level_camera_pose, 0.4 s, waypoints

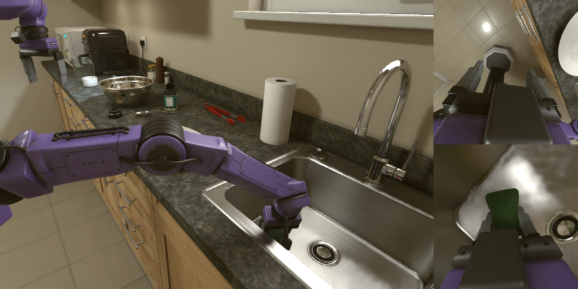R 180 593 590, -3 93 35, 100 0 8, 51. L -536 206 850, 0 100 0, 99 0 -14, 94. Camera 1364, 1 45 89, 100 -2 0
R545648397497593535600500508051 L366552462500600500599500486094

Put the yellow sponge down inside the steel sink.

R545651397497593536600500507049
